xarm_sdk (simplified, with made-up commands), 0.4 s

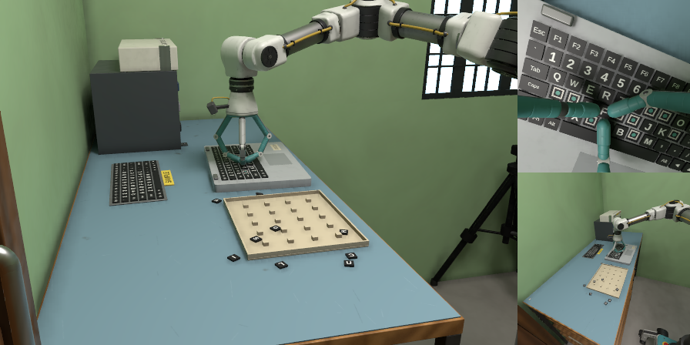R 599 -448 8, 0 0 -100, -17 -99 0, 10, tips 0 -12 168, 10 6 168, -10 6 168. Base. Camera 796 733 415, -19 -93 -33, -98 20 0
arm.set_servo_cartesian([598.5, -447.8, 8.3, -179.8, 0.1, -9.8])
arm.set_gripper_position(51)
arm.move_thumb(0.0, -11.6, 167.9)
arm.move_index(9.8, 5.9, 167.8)
arm.move_middle(-10.2, 5.8, 167.8)
base.move(0.0, 0.0, 0.0)

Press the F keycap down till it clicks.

arm.set_servo_cartesian([597.9, -449.0, -2.2, -179.8, 0.0, -9.9])
arm.set_gripper_position(3)
arm.move_thumb(0.0, -2.4, 167.9)
arm.move_index(1.7, 0.8, 167.8)
arm.move_middle(-1.9, 1.2, 167.9)
base.move(0.0, -0.1, 0.0)
